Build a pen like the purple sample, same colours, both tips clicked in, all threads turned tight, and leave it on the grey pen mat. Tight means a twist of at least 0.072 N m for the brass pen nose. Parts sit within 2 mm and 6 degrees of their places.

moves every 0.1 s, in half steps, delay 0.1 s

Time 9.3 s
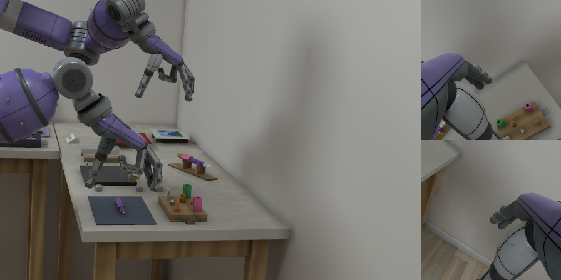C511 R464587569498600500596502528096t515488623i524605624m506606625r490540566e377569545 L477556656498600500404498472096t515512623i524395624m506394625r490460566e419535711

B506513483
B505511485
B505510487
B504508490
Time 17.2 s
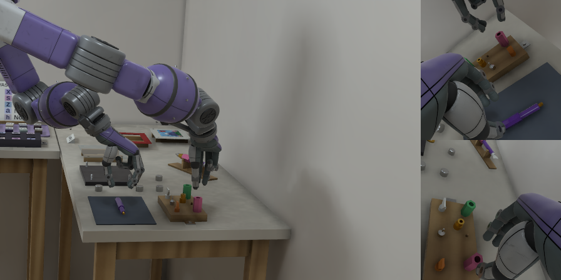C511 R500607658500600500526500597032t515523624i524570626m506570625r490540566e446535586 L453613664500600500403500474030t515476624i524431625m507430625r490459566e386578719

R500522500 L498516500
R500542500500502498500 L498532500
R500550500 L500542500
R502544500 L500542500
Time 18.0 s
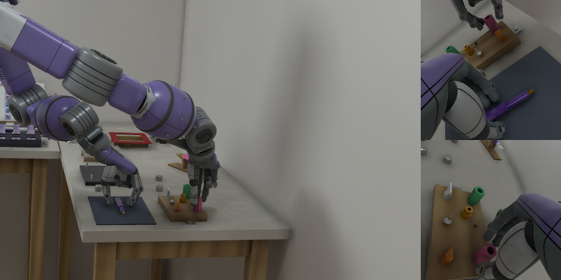C511 R500618658500600500526500596032t515523624i524570626m506570625r490540566e445541590 L453626663500600500403500474030t515476624i524431625m507430625r490459566e383580717

hold
hold
L500502500
L500504500
L500504500
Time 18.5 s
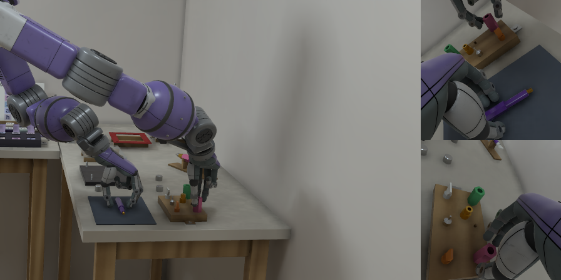C511 R500618658500600500527500596032t515523624i524570626m506570625r490540566e445541590 L453626663500600500403500474030t515476624i524431625m507430625r490459566e383580717

hold
hold
L500504500
L500506500
hold
Lm499500500
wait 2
L500504502t500495500i500505500m500505500
L500502502
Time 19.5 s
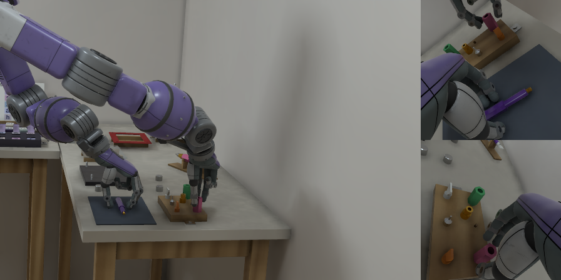C511 R500618658500600500526500596032t515523624i524570626m506570625r490540566e445541590 L453626663500600500403500474030t515476624i524431625m506430625r490459566e383580717

Li500506500m500505500
Lt500496500i500507500m500505500
Lt500496500i500507499m500505500
Li500508499m500505500
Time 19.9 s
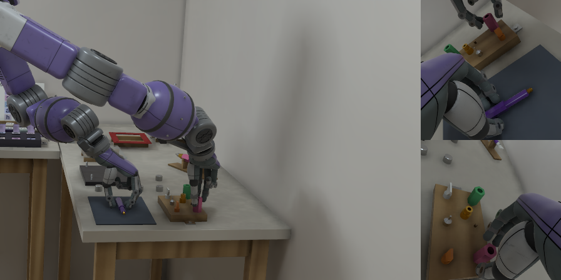C511 R501618658500600500526500596032t515523624i524570626m506570625r490540566e445541590 L454626663500600500403500474020t515471624i524434626m506436625r490459566e383580717

Lt500496500i500508499m500505500
Lt500496500m500505500
Lt500501500i499500500m500505500
Lt502482494i498509497m500508496r500500499
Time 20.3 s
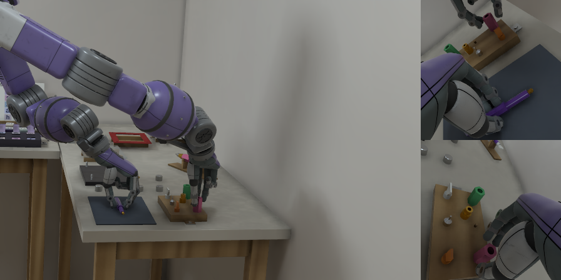C511 R500618658500600500526500596032t515523624i524570626m506570625r490540566e445541590 L453626663500600500403500474011t515468625i525442626m506442626r490459566e382580717

Lt504464482i496518492m499516490r500500497
Lt507452470i495525487m498522485
Lt507454471r500500497
Li494526487m498523486r500500497
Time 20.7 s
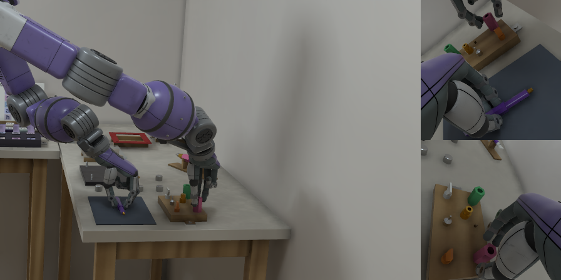C511 R500618658500600500526500596032t515523624i524570626m506570625r490540566e445541590 L453626663500600500403500474007t515465623i524442625m506443625r490459564e383580717

hold
Lm497524485r500500497
L498502498
Lr500499497
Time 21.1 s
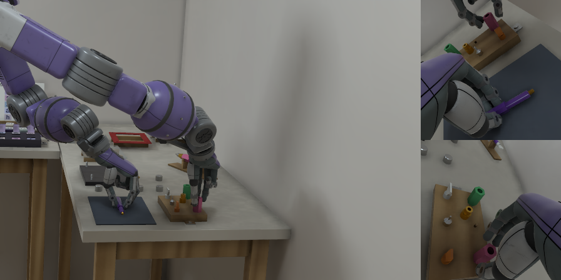C511 R500618658500600500526500596032t515523624i524570626m506570625r490540566e445541590 L453626664500600500403500474007t515465623i525443625m507442625r490459561e382580717

hold
hold
Lr500499498
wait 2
Lt509456472
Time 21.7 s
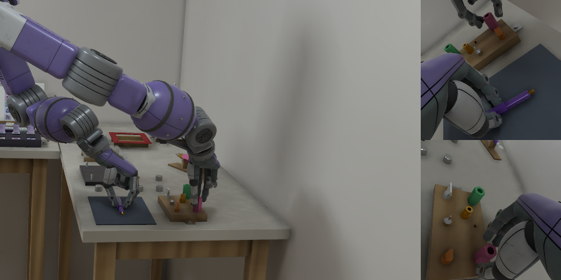C511 R500618658500600500526500596032t515523624i524570626m506570625r490540566e445541590 L453626664500600500403500474007t515465623i525443625m507442625r490458556e382580717

hold
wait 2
Lt507456472
hold
hold
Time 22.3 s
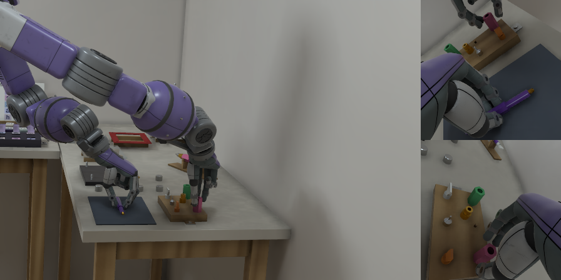C511 R500618658500600500526500596032t515523624i524570626m506570625r490540566e445541590 L453626664500600500403500474007t516465623i525443625m507443625r490458556e382580717

hold
hold
Rt500505500i500494500m500495500 L502472502496500501500e510492512
L506442510487500503500
Rt500505500i500494500m500495500 L522434532469502503500
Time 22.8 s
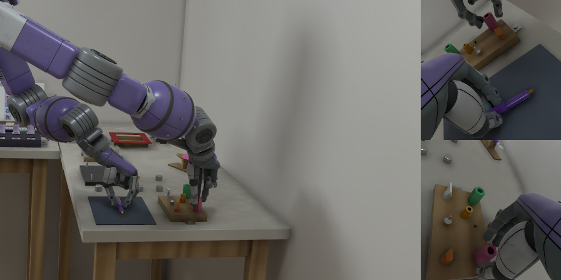C511 R500618658500600500526500596031t515524624i524569626m506570625r490540566e445541590 L453625663500600499403499474007t516465623i525443625m507443625r490458556e383579718

Rt500504500i500494500m500495500 L531446552449506507500
Rt500504500i500494500m500495500 L537456564439508507500
Rt500504500i500494500m500495500 L537468562437506506500
Rt500504500i500493500m500495500 L538476560437506508500
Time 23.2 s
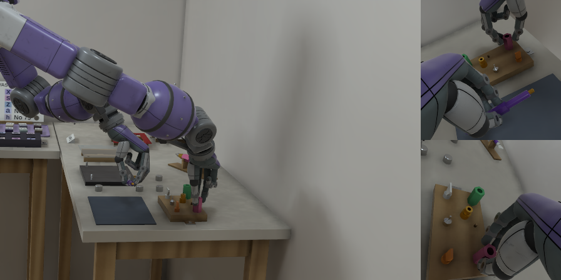C511 R501618658500600500526500596017t515530624i524561626m506563626r490540566e445541590 L459612672495594467403488480007t516465623i525443625m507443625r490458556e381575732

Rt500501499i500497499m500499499 L539478562435506508500
Rt500506498i499496498m500498498r500500499 L539480562435506506500
R500498500t501510497i498495497m500496497r500500497 L540482560437504506500
R500482500t501511497 L534486549448502505500
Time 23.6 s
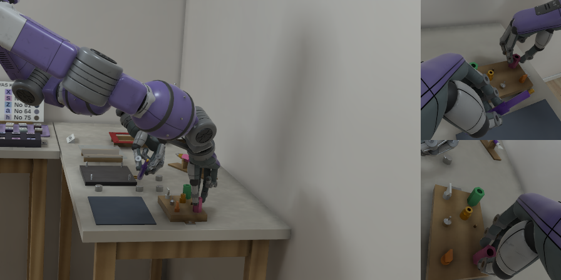C511 R500618658500600500526500596015t515530624i524559626m506561625r490540566e445541590 L466607682487570429403476494007t516465623i525443625m507443625r490458556e379568743

R500462500t501508498m500497499r500500497e508472483 L525488534460502503500
R496448501504500501500r500500497e509466477 L511494517477502501500
R493438503507500504500
R481430510515500507500r500500497
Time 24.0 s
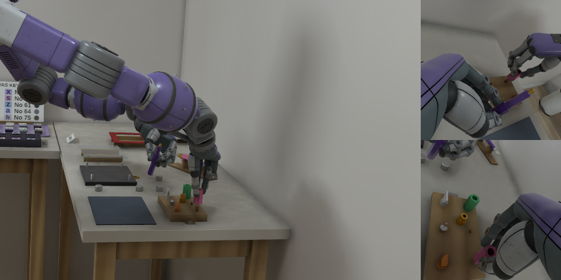C511 R500611658500600501527499596014t515531624i524559625m506561625r490540563e446536587 L472603690484546412404472503007t516465623i525443625m507443625r490458556e382568742

R472420514522500511500 L498500498
R463410520531500515500t501509498m500496499r500501497
R455408527537500517500t501510498r500501497
R440422538541502519500t501511497i499494498m500495498e481506459
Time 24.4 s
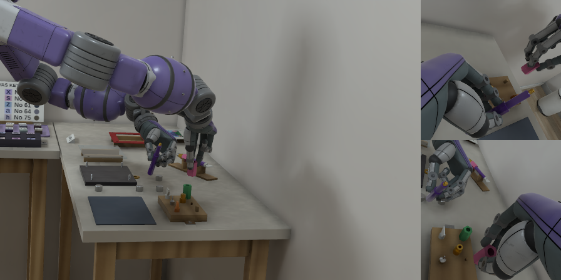C511 R494594662493598517527486595014t515531624i523559625m506561625r490540559e445533578 L472603690484545412404472503007t516465623i525443625m507443625r490458556e382568742

R432440546543502520500r500501498e481520467
R434468547537500519500e480532481
R448494538526500512500t501511497r500501499
R472500524r500501499 L502498500
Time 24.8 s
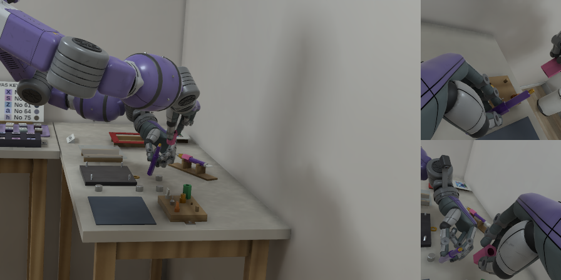C511 R481581671481588543531463588013t515532624i524559625m506560625r490542556e440536571 L471604690484545412404472503007t516465623i525443625m507443625r490458556e382569742

R490504510505500503500
R498502502
hold
hold
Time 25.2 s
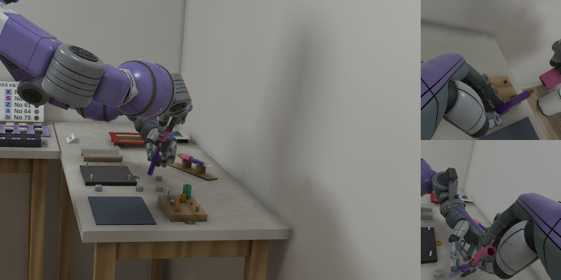C511 R477580675479585549533459585013t515532624i524559625m506560625r490543556e439539571 L472603690484545412404472503007t516465623i525443625m507443625r490458556e382568742

R500506502498500502500
R499514506498498502500
R496516507
R496518509
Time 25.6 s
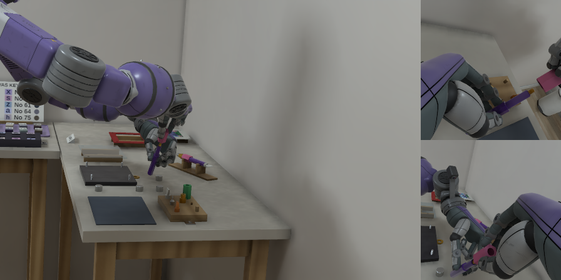C511 R477582675478585548532460586013t515532624i524559625m506560625r490543556e439539572 L472603690484545412404472503007t516465623i525443625m507443625r490458556e382568742

R495518511
R493520513
R493526515
R492532517
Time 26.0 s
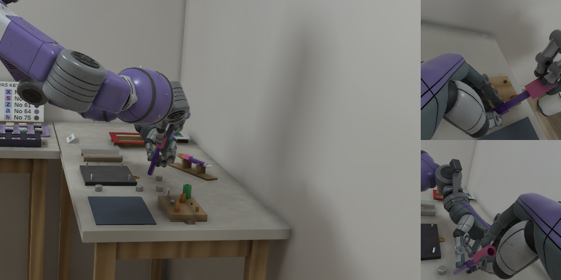C511 R476586678478585548532460586013t515532624i524559625m506560625r490543556e439542574 L472603690484545412404472503007t516465623i525443625m507443625r490458556e382568742

R492532519
R494528517
R495518511498500500500
hold
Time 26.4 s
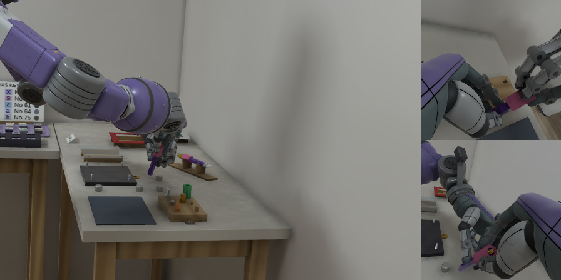C511 R474592681478585548532460586013t515532624i524559625m506561625r490543556e438546578 L472603690484545412404472503007t516465623i525443625m507443625r490458556e382568742

hold
hold
Rt501508498i499495499m500497499
Rt500503500i500498500m500499500
Rt500499500i500501500m500501500
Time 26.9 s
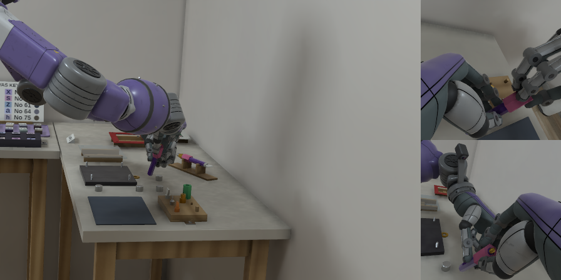C511 R474593682478585547532460586013t515531624i524559626m506561625r490543556e439546578 L472603690484545412404472503007t515465623i525443625m507443625r490458556e382568742

Rt500499500m500501500
Rt500498500i500502500m500502500
Rt500498500i500503500m500503500
Rt500495500i500508500m500506500r500499502
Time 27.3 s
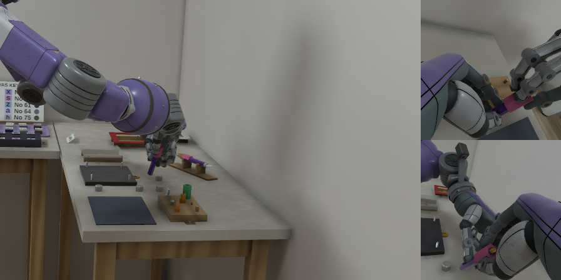C511 R474593682478585547532460586018t515529625i524561626m506562625r490543556e439546578 L472603690484545412404472503007t516465623i525443625m507443625r490458556e382568742

Ri500508500m500506500r500499505
Rr500499506
Rr500499505
Rm500501500r500499505
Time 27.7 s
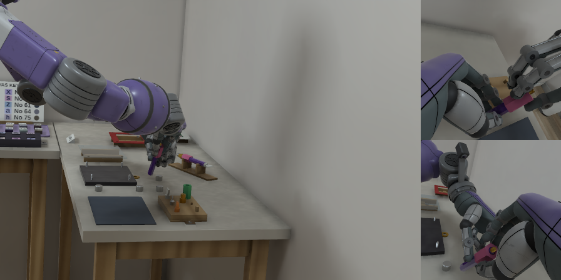C511 R474593682478585547532460586029t515525625i524569626m506568625r490541561e439546578 L472603690484545412404472503007t516465623i525443625m507443625r490458556e382568742

Rr500499504
R500496498
R505480487r500500502
R512464476498502500500
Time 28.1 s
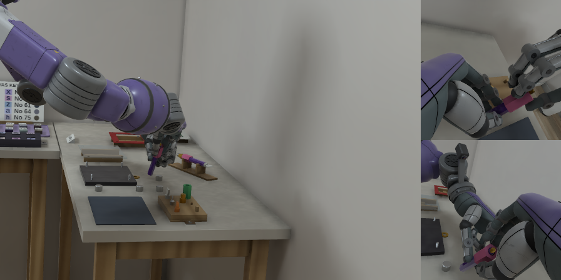C511 R474592681478585547532460586030t515524625i524569626m506569625r490540565e439546578 L472603690484545412404472503007t516465623i525443625m507443625r490458556e382568742

R520472474491516502500e512450472
R523490479483530502500
R519504488483530502500
R513512495485524501500
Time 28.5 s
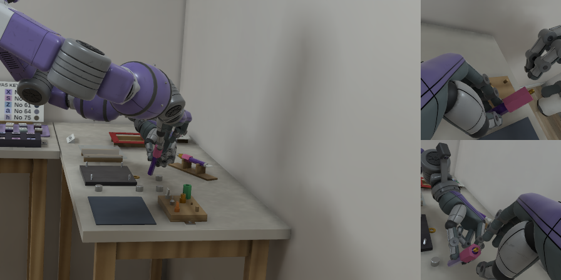C511 R478588676484589543544468583030t515524625i524569626m506569625r490540566e441536573 L472603690484545412404472503007t516465623i525443625m507443625r490458556e382568742

R511518498487522501500e523442515
R511516498487522501500e519456517
R508520500485524503500e504502509
R514528501481532502500e488554506
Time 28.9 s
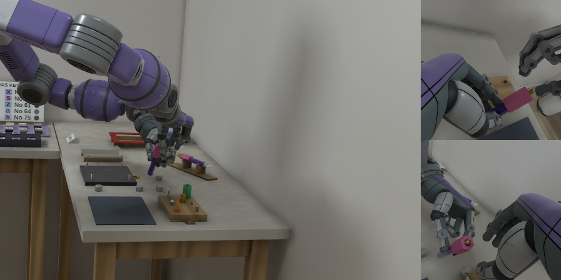C511 R481592675489593536558476578030t515524625i524569626m506569625r490540566e446525575 L472603690484545412404472503007t516465623i525443625m507443625r490458556e382568742

R520534500477540501500
R525540497475546501500
R527542500473550500500
R529546500469554499500
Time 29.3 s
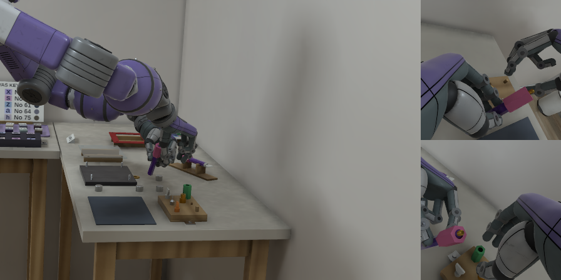C511 R485600675496597523579489561030t515524625i524569626m506569625r490540566e444536579 L472603690484545412404472503007t516465623i525443625m507443625r490458556e382568742

R529544500469552499500
R522540501473544500500
R516532502479534501500
R508516500487520501500
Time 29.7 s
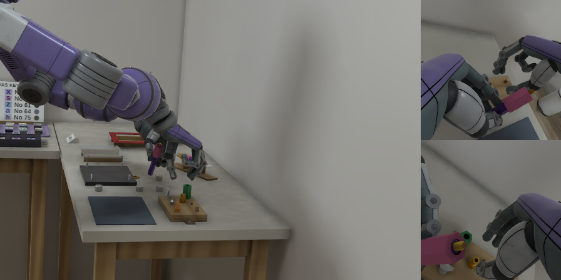C511 R490609674500600503595499532030t515524625i524569626m506569625r490540566e445543593 L472603690484545412404472503007t516465623i525443625m507443625r490458556e382568742

R502506498
hold
hold
R500522500t500502500i500498500m500499500e499504506
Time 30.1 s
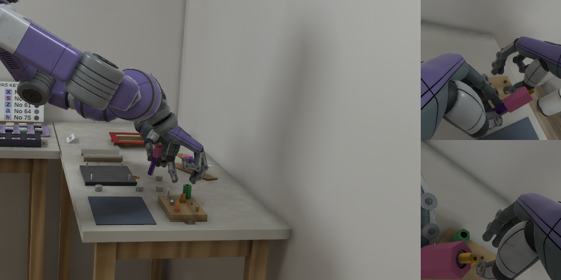C511 R491610674500600500597500526030t515524625i524569626m506569625r490540566e445544597 L472603690484545412404472503007t516465623i525443625m507443625r490458556e382568742

R502544502t500504499i499497499e493512513
R500550502t501509498i499495499m500497499r500500498e491520514
R500544502t500501500i500499500m500499500r500499500e489520512
R500528502e494514507
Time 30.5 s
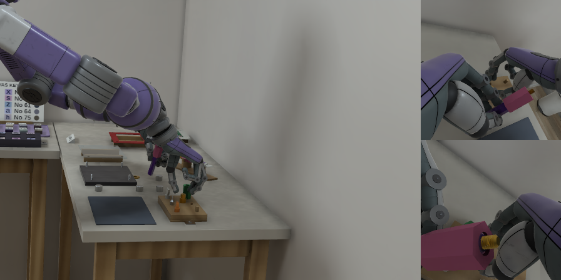C511 R491618674500600499597500526022t515530623i523566625m506567625r490541565e443546599 L472603690484545412404472503007t516465623i525443625m507443625r490458556e382568742

Rr500500501e498504502
Rt500498500i500501500
hold
Rt500499500
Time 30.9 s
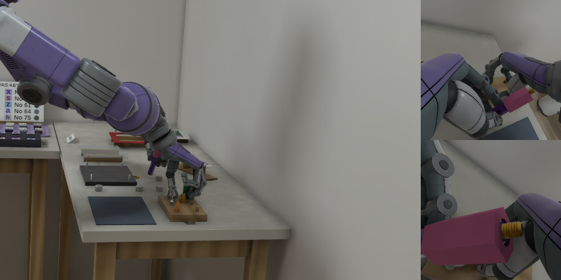C511 R491620674500600500597500526025t515527624i524567625m506568625r490540566e443548600 L472603690484545412404472503007t516465623i525443625m507443625r490458556e382568742

hold
Rt500504500i500495500m500496500
hold
Rt500505500i500495500m500496500
Rt500504500i500495500m500495500
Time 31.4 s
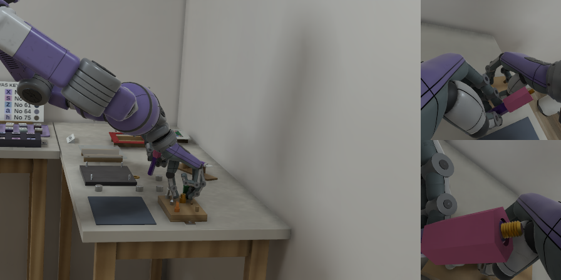C511 R491620674500600500597500526019t515530624i524563625m506564625r490540566e443548600 L472603690484545412404472503007t516465623i525443625m507443625r490458556e382568742

Rt500503500i500495500
Rt500504500i500495500m500495500
Rt500504500i500494500m500495500
Rt500504500i500494500m500495500
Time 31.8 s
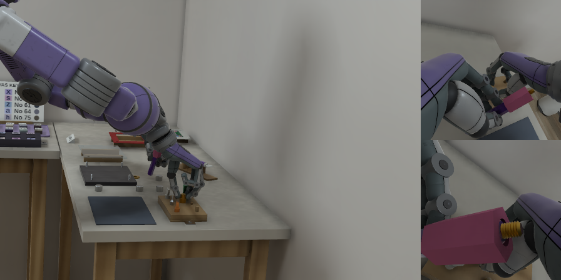C511 R491620674500600500597500526009t515534624i524557626m506559625r490540566e443548600 L472603690484545412404472503007t516465623i525443625m507443625r490458556e382568742

Rt500499500m500495500
Rt500499500i500500499m500495500
Rt501505499i499497499m500499499
Rt501512497i499496499m500499499r500500498
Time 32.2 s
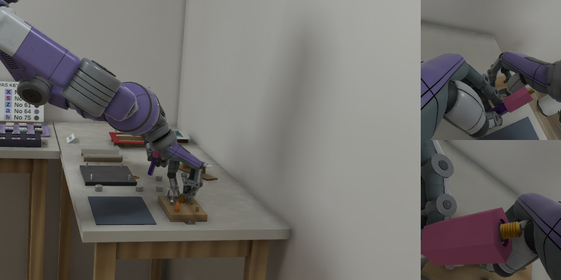C511 R491620674500600500597500526007t515533625i524554626m506554626r490540566e443548600 L472603690484545412404472503007t516465623i525443625m507443625r490458556e382568742

Rr500500497
Ri499494498m500497498
Rm500495498r500500497
Rt501508498r500500497
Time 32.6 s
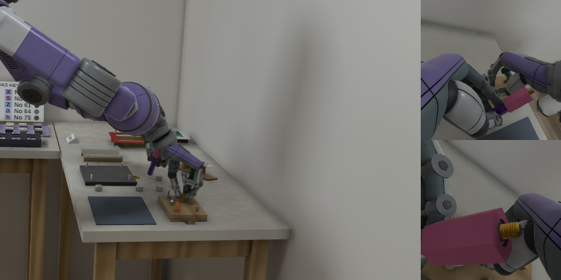C511 R491620674500600500597500526004t515536624i524554626m506556626r490540563e443548600 L472603690484545412404472503007t516465623i525443625m507443625r490458556e382568742

R500490500502500500500
R498468500502498500500r500500497
R497446497507488497500
R493430496515474497500t502509497r500501497
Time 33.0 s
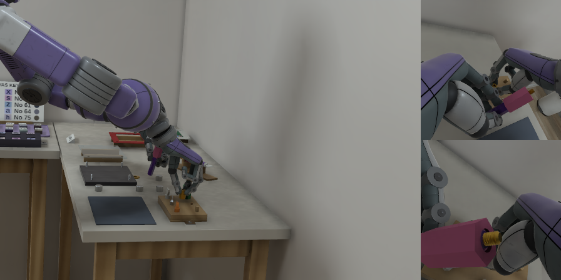C511 R491616674500600501596500527004t514536625i524553626m506555626r490540560e443547599 L472603690484545412404472503007t516465623i525443625m507443625r490458556e382568742

R491426494521462497500e506460428
R487426495525454497500t502511497m499495497r500501498e503454423
R485430495527448498500t502512497i498494498m499494497r500501498e500452426
R483434494530442496500t502512496i498493497e498446434
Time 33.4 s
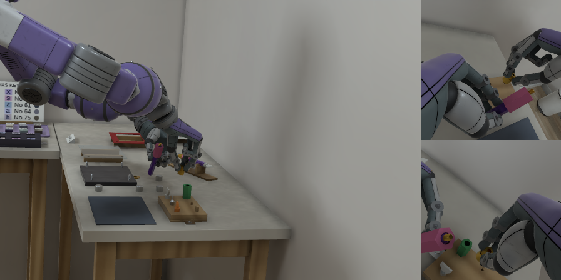C511 R489600674500599517584491553003t515536624i525554626m506555626r490541557e444539585 L472603690484545412404472503007t516465623i525443625m507443625r490458556e382568742

R485440495530448496500r500501499
R486456497523460497500
R488472499519468498500m500494497r500501500
R492478500515474499500e502478492
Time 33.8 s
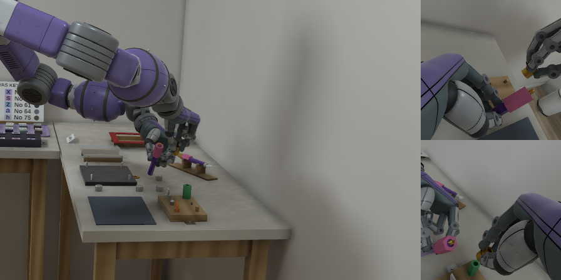C511 R485589674495594533561477576003t515537624i525554626m506555625r490543556e444528574 L472603690484545412404472503007t516465623i525443625m507443625r490458556e382568742

R492478500517472498500t503510497e489524487
R481482502519466498500t502508498i498495498m500496498e474568486
R475484503521460497500i498494498e470584495
R472488504521460497500t502510497m500495497e474576508
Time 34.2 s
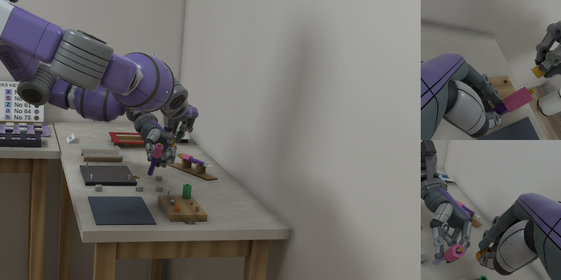C511 R482585674487589543543466584003t515536624i524554626m506555625r490543556e442531572 L472603690484545412404472503007t516465623i525443625m507443625r490458556e382568742

R472498508521462497500t502511496i498493497e480562518
R478504507517474498500t502512496
R489504504509488498500
Rt502509497i498493498
